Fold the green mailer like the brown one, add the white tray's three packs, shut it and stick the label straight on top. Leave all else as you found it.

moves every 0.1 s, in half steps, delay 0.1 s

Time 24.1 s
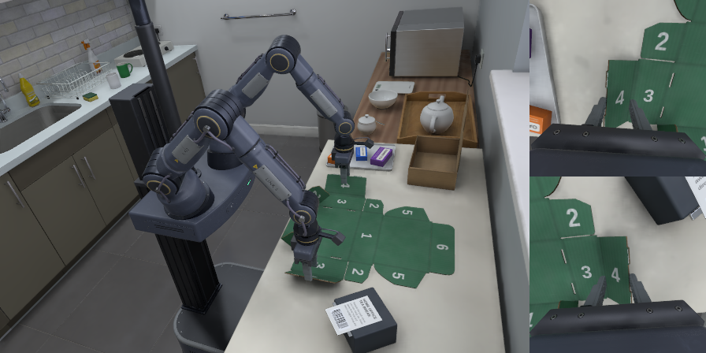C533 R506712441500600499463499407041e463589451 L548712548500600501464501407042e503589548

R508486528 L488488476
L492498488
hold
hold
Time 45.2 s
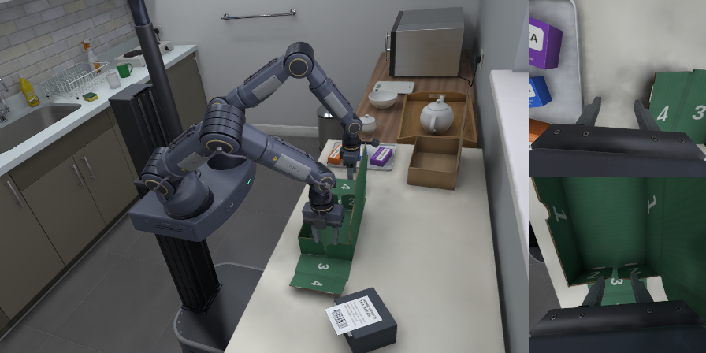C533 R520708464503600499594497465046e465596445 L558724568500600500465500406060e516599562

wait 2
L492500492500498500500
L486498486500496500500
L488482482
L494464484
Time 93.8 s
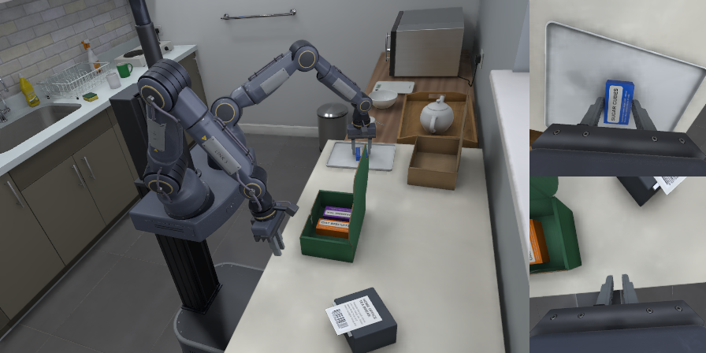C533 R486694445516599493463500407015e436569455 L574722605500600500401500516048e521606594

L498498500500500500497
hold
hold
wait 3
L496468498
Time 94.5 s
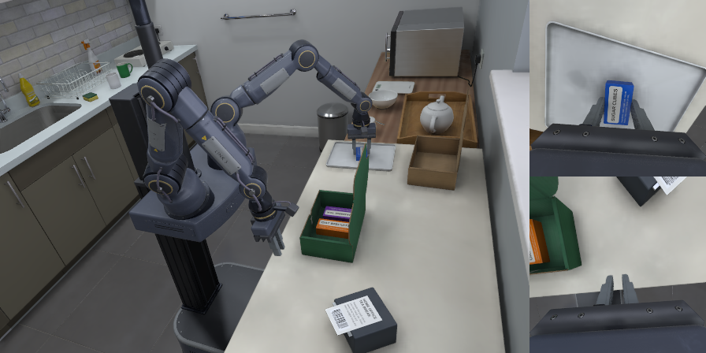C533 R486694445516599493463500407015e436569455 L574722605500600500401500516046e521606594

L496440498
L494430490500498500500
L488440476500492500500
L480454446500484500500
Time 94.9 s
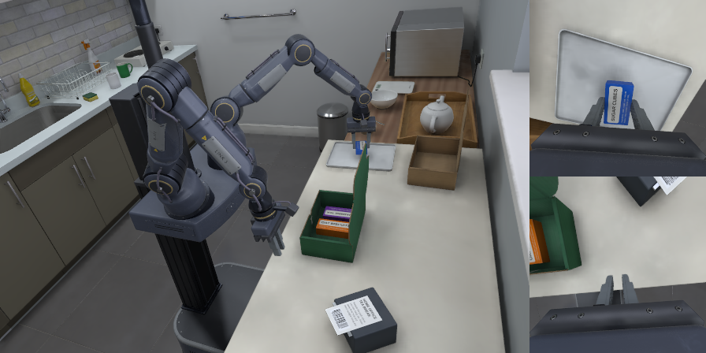C533 R486694445516599493463500407015e436569455 L573712604500600500401500516046e517600594

L468472420500476500500
L462480404500472500500
L462482404500470500500e480470434
L460482402500470500500e478474432
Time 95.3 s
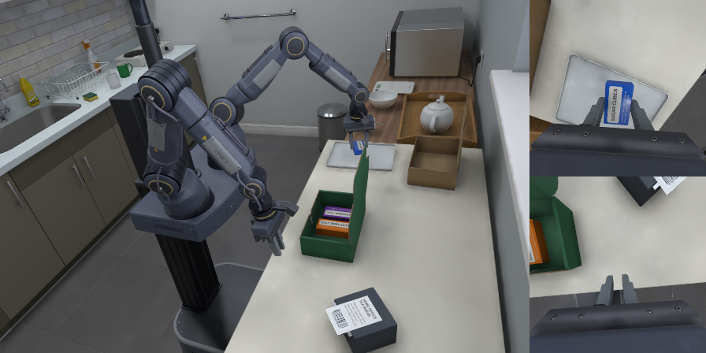C533 R486694445516599493463500407015e437569455 L568705589500600500400500500046e512591585

L460482400500468500500e476476434
L458482400498468500500e474478436
L460484400498470500500
L460484402500470502500
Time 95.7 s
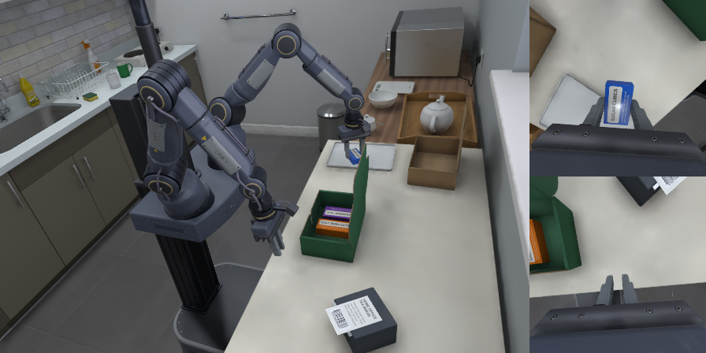C533 R486694445516599493463500407015e436569455 L560702568501600500403501477046e507585571

L460484400500470502500
L460484400500470500500
L460486402500468500500
L460486402500468500500
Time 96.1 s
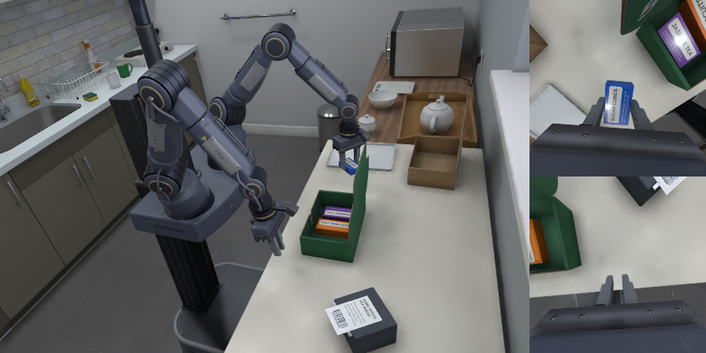C533 R486694445516599493463500407015e436569455 L552699547500600500410500457046e500582558

L462488404500470500500
L460488400498470500500e460504432
L460492400498470500500
L460496400500468500500
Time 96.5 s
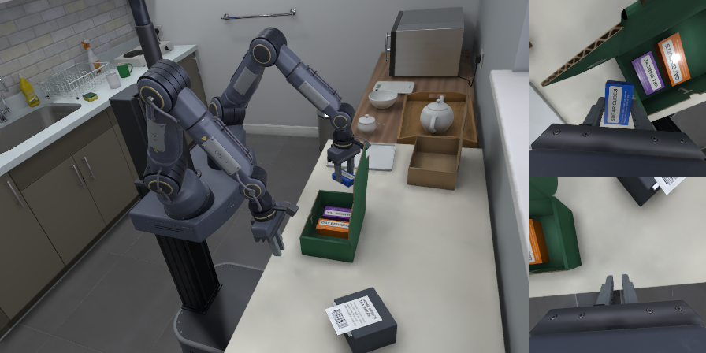C533 R486694445516599493463500407015e436569455 L544696526500600500422500437046e492581544

L460500402500468500500
L460502404498470500500
L460504402498470500500
L462506404500470500500
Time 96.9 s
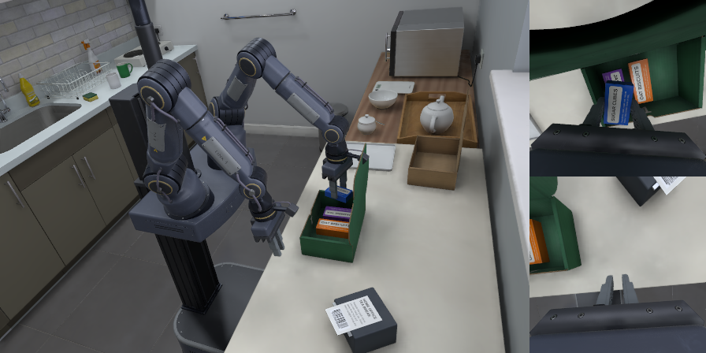C533 R486695445516599493463500407015e437569455 L535696505500600500439500421046e483585531

L460506400500468502500e460540438
L462506404498468500500
L464508408498470500500
L476504442498482500500
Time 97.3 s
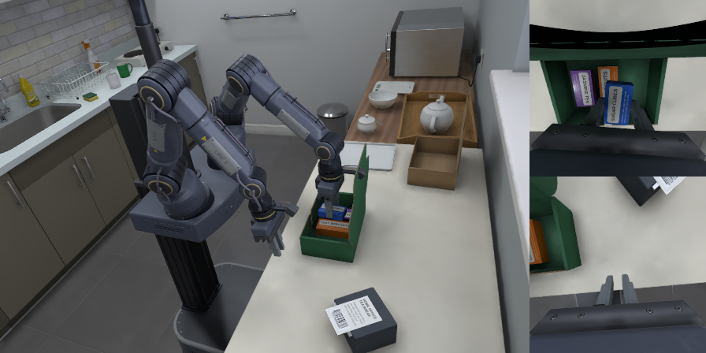C533 R486695445516599493463500407015e436569455 L527698484500600500458500409046e474592518

L490500480
hold
hold
L500498504500500500500
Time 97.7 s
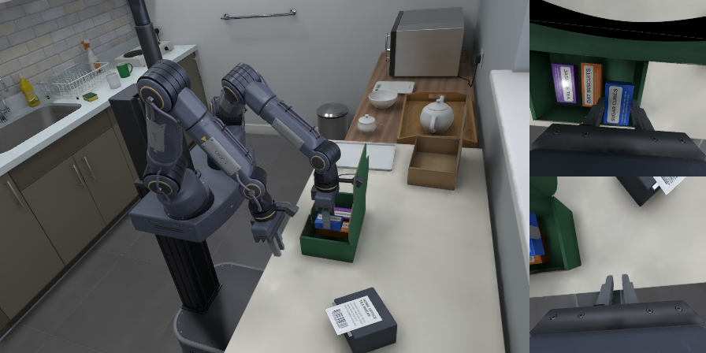C533 R486694445516599494463500407015e436569455 L524699476500600500466500406046e472595515

hold
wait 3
L500500504
L500500506
hold
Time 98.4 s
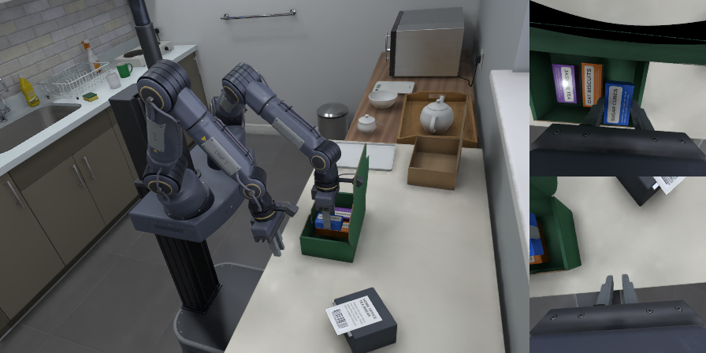C533 R486695445516599494463500407015e436569455 L524699476500600500465500406046e472595515

hold
hold
L500534502
L500570500
L500590502
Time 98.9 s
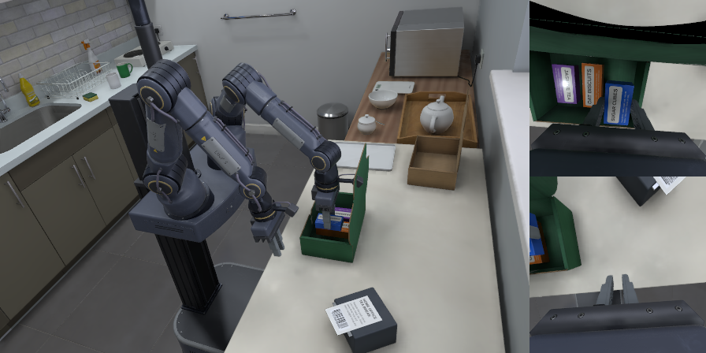C533 R486694445516598494463500407015e436569455 L524701476500600500465500406046e473597514

L500582502
L498566504
L498544502
L498522502
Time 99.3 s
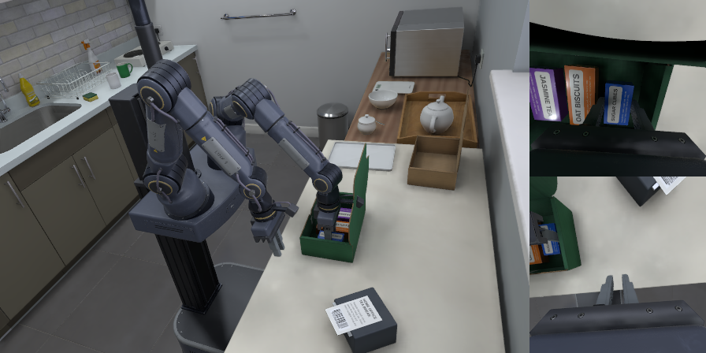C533 R486695445516599494463500407015e436569455 L525719476500600500466500406046e478607510

hold
L500498502
hold
R498498502500500500509 L500498502500500500506
hold
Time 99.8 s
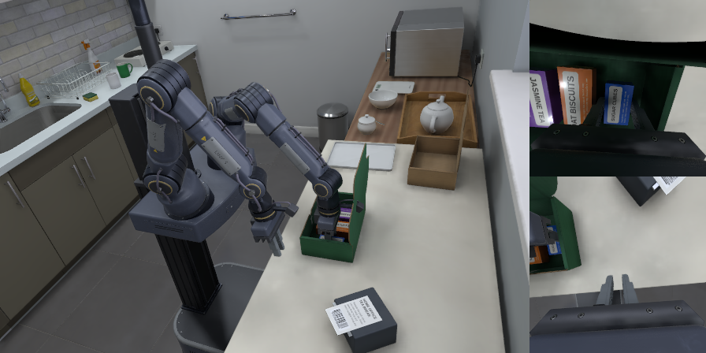C533 R486695445516599494463500407015e436569455 L525722476500600500465500406046e478609510

hold
hold
hold
hold
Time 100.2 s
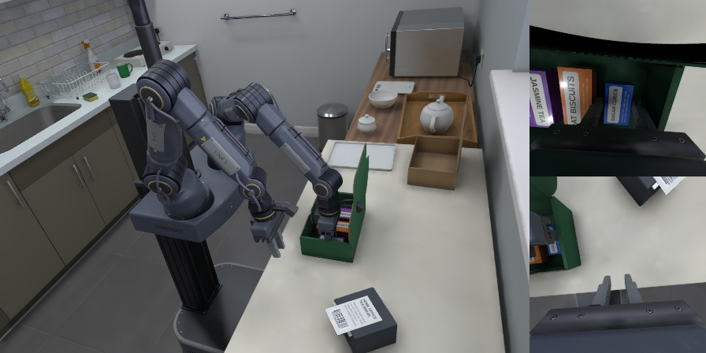C533 R485694445516599494463500407024e436569455 L525722476500600500465500406052e478609510

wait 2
R502498502500498498500 L498494502
R516490502502486496500 L498468502
R530482500504472492500 L498438502e480466510
R538478498504464490500 L500410502
R538478500504464488500 L500400504500502500500
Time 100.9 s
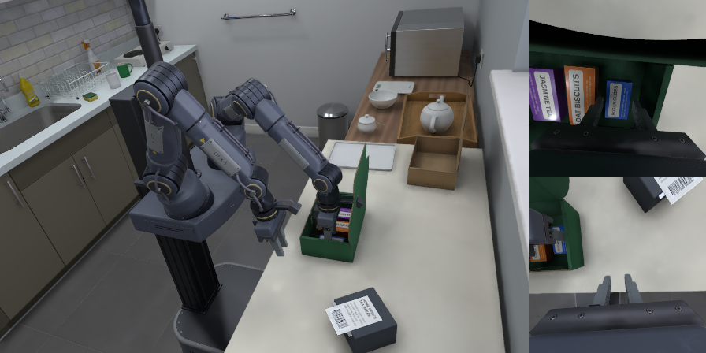C533 R489693445519598497473502404024e434570452 L525715476500600500465500406052e476605511

R538476502504464490500 L506412514496510498500
R538474500504464490500 L514432528492518496500
R538472500504464490500 L520456538490526494500
R536472500504466488500 L524470544488532494500
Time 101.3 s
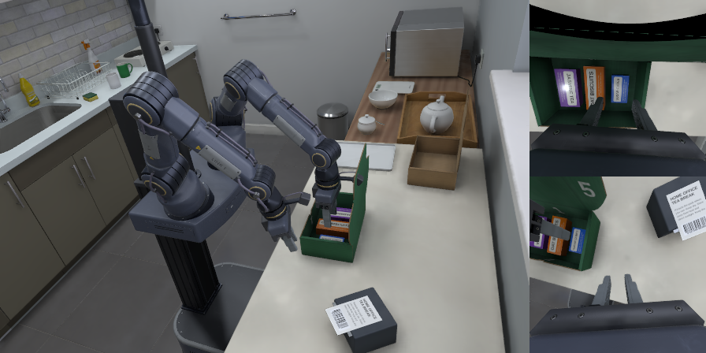C533 R497688444526596506499506400024e430573445 L526698479502600497459498409052e474592518

R538468500506464488500 L526472548486536494500
R536466502506464490500 L526472548486536494500
R536464502504466490500 L524466548486534494500
R536462500504466490500 L524460550486534492500
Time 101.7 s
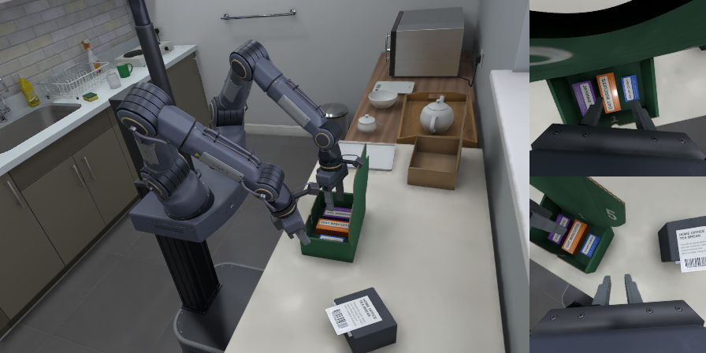C533 R505682444530594517526509404024e428576439 L531692488504599486438492422052e479583530

R536460500504464490500 L520454552486536492500e520462576
R534462500504464488500 L518448550486536494500e518466578
R534468502504464488500e510528468 L518440552486536494500e514468584
R534474502504464490500 L516434552486536494500
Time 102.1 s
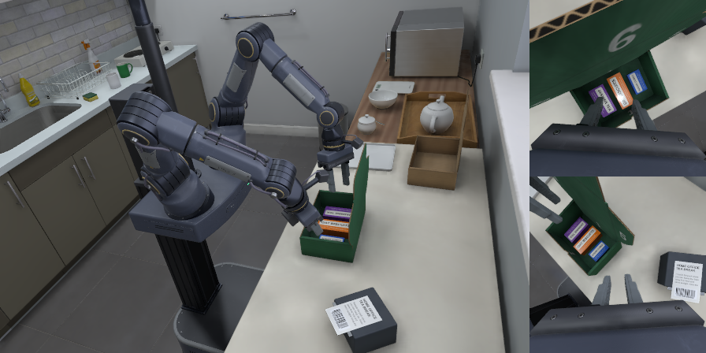C533 R513674443531591528550509414024e428579434 L536682498504597475419488442052e484575547

R534480500504466490500 L516434552486534494500
R534484500504466490500 L518434552486534494500
R536490500504464490500 L522442552486536494500
R534496500506466490500 L524456546486536494500
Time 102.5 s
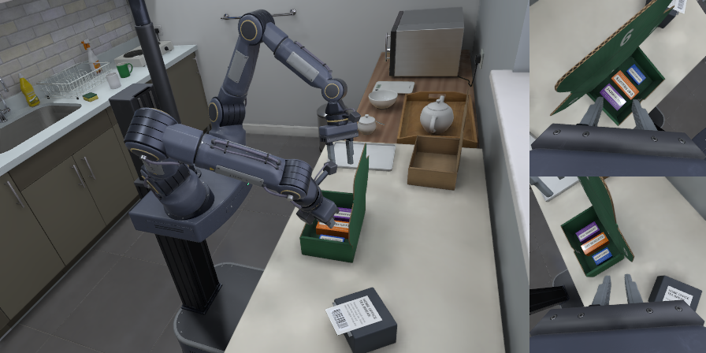C533 R521670443529587539571507430024e432586428 L540668509500593464407488466052e485569566

R534500498506466488500 L532470546486536492500
R532502500504464488500 L536484544484536492500
R532502500504464490500 L542498540484536494500
R530502500504468492500 L546510538486536494500
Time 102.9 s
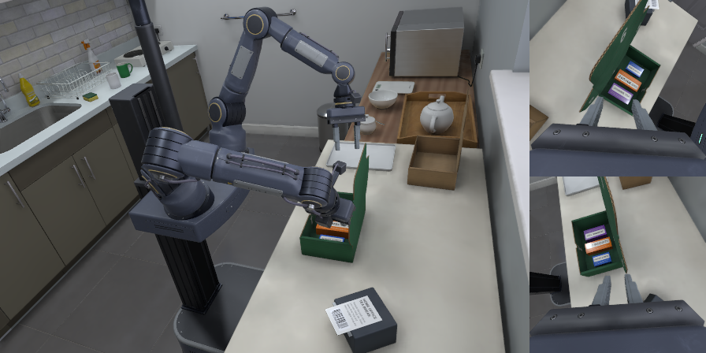C533 R528669442524584549587503451024e440596423 L547662518495589455401490493052e489570577

R520502500502480494500 L550522536486536494500
L552528534486534492500
L554530536486534492500
L548528532486532494500e558556504
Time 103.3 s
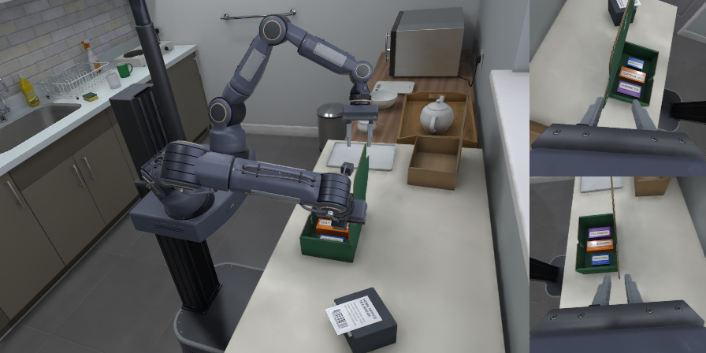C533 R532670442520582554594500466024e446602422 L558666526486585449402495519052e501579580

L530518522490522496500
L510506508
hold
hold
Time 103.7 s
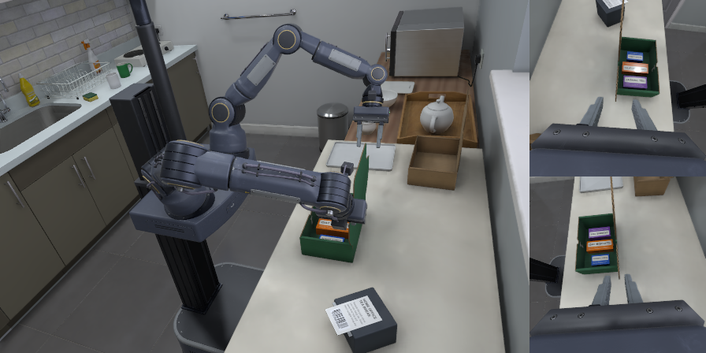C533 R533670442520582554594500465024e445602422 L565670530480582446406500535052e509586581

hold
hold
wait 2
R498498502 L496498498
hold
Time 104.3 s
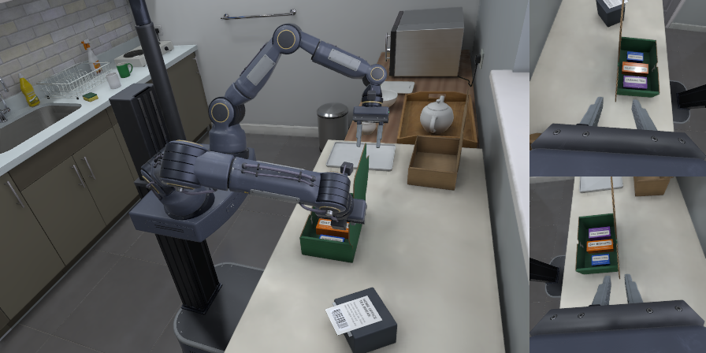C533 R532670442520582554594500465024e445602422 L565670530480582446406500535052e509586581

hold
R498498502
hold
R498500504 L498502500500500500472
R500516512 L496518488
R504534520 L492534474
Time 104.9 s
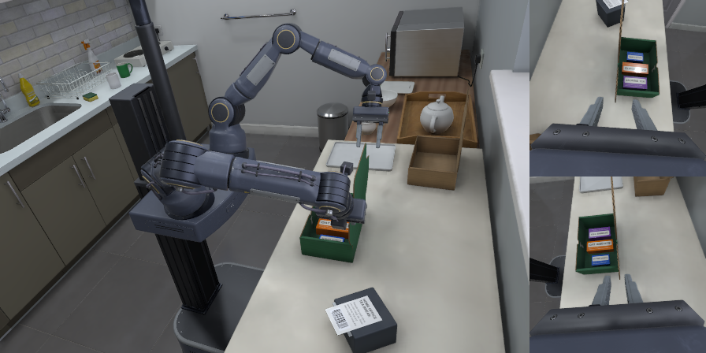C533 R532670442520582554594500465024e445602422 L564670530480582446406500535052e509586581

R508546528 L488546466500502500500
R510544530 L488546468
R504528522 L490528480
R500510510 L494510494
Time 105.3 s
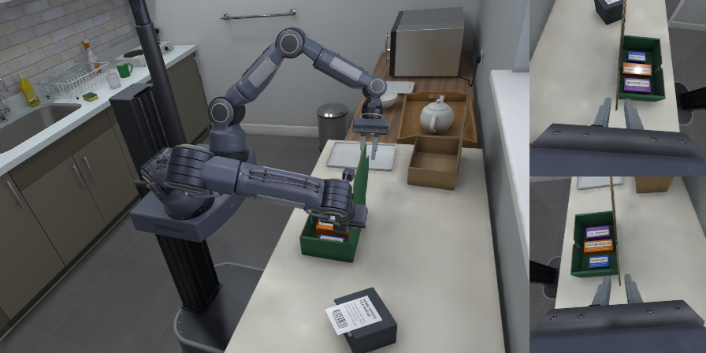C533 R534679447520582554594500465024e448605422 L563679523479582446407500535024e512590578

hold
hold
hold
R498498502500502500476 L498498500500500500476
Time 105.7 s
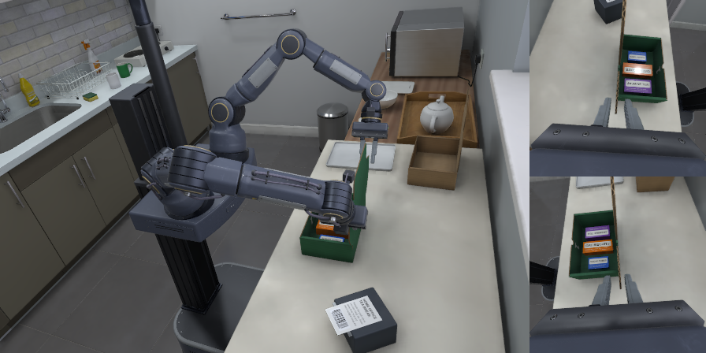C533 R534680449520582554594500465024e449605422 L562680523480582446406500535024e512590577

L498498500
hold
hold
hold
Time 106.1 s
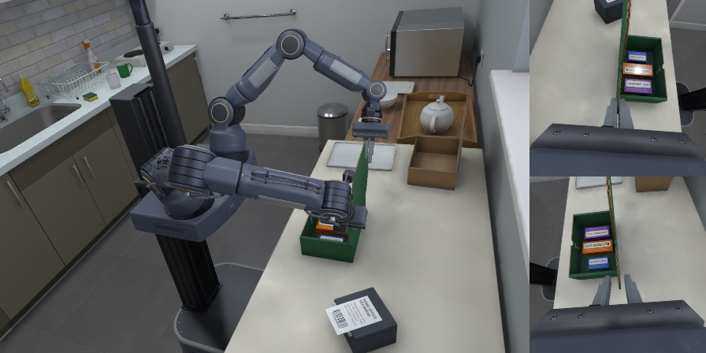C533 R534680449520582554593500464016e449605422 L562680522480582446406500535003e512590577

hold
hold
hold
R496498502500516500500 L496498502500484500500
R494498504500532500500 L492498502500466500500
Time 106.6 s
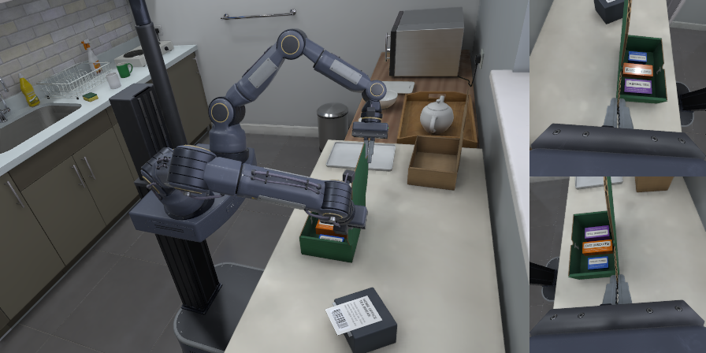C533 R534680449520582554593500464002e449605422 L562680522480582446406500535002e512590577

R490498506500540498500 L488498502500460500500
R492498506500540500500 L488498500500460500500
R494498506500540500500 L490500498500460500500
R496498508500542500500 L492500498500458500500
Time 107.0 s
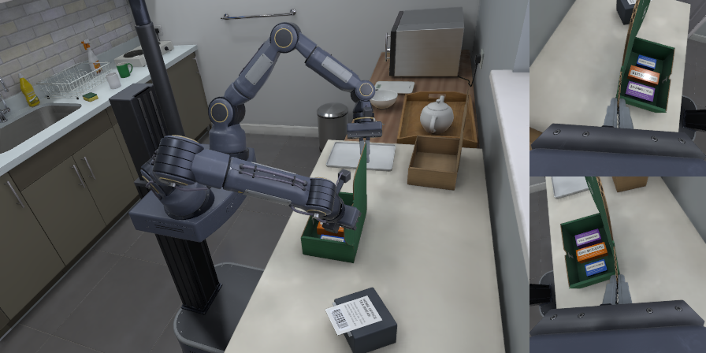C533 R533680449533582547581500442002e443598423 L561680523494582443401500510002e507584580

R496498510500542500500 L490500496500458500500
R496498512500540500500 L490500496500460500500e472476488
R496498512500540500500 L490498494500460500500
R498498512500540500500 L492498492500460500500
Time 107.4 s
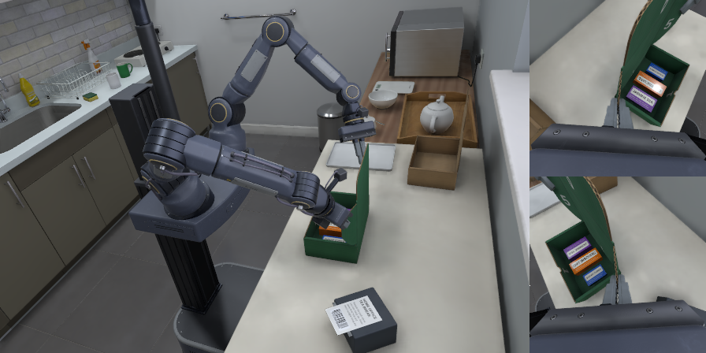C533 R533680451546582535561500421002e439590427 L559680522511582443402500480002e501578580

R500498512500538500500 L492500492500460500500
R500500514500540502500 L492500490500460500500
R500500516500540502500 L492498490500462500500
R502500516500538500500 L494500488500462500500
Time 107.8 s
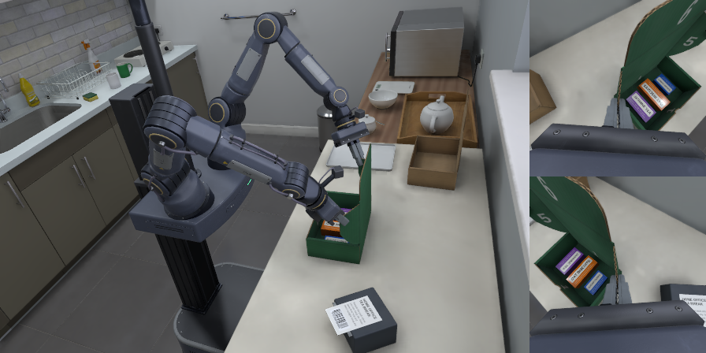C533 R533680453554582520535500406002e441582437 L558680520528582450412500452002e495574577

R504500514500538500500 L494500486500460500500
R504502514500540502500 L494500486500460502500
R506502516500540502500 L494500486500462502500
R506502516500540500500 L494500484500462500500
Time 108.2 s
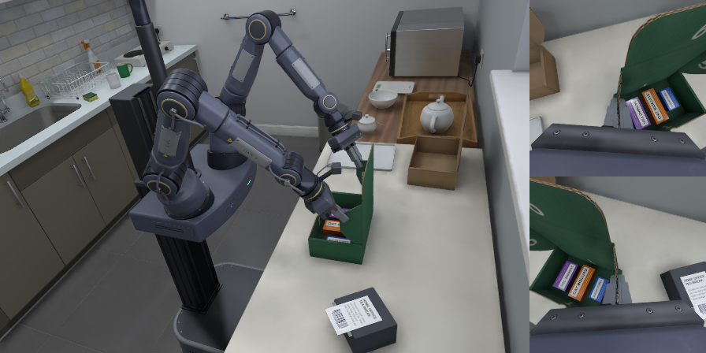C533 R534680456557582503506500400002e447574455 L557680517541582460430500428003e490572567

R508502514500538500500 L496502484500462500500
R508502514500538502500 L498502482500462502500
R510502514500538502500 L500502482500462502500
R510504512500536500500 L500502482498464498500
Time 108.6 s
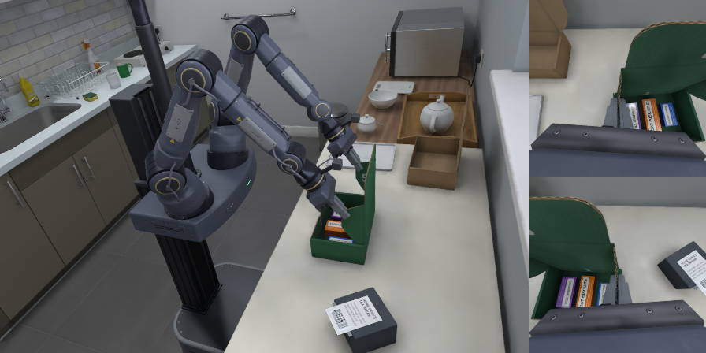C533 R535680459556582486476500403002e454572479 L556680514551582474454500411002e478572547

R500508512498522490500 L492508492496478490500
R484512512494508482500 L482514504494492482500
R476514512492500480500 L476518512492500480500
R474518514490500476500 L474520514490500476500e590500590
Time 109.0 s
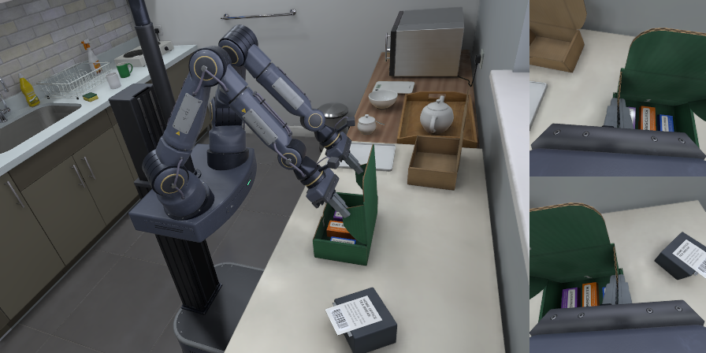C533 R535681461560576475460501408002e457574496 L555681512562576481470501405002e474574540

R472522512488500470500 L472524514488500470500e572524538
R468526510486500466500 L470528510486500466500e562542494
R470528508486502464500 L470530508486500466500e556556462
R472530508486502464500 L472534508486500464500
